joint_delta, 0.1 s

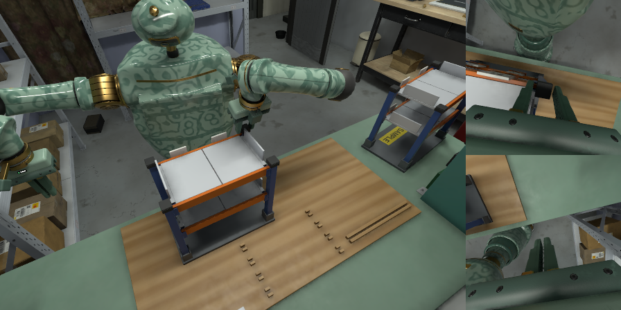R joints 141 76 -115 116 -117 125 -19, 392 -380 292, 0 0 -100, 25 -97 0, 4. L joints 106 49 -69 127 -99 132 -126, 295 178 320, -30 -7 -95, -25 97 0, 36. Torso joints 303. Base. Camera 883 43 813, -69 11 -71, 20 98 -5

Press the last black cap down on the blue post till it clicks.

R500500500500500500500503 L513496506494509510500500 B500500500
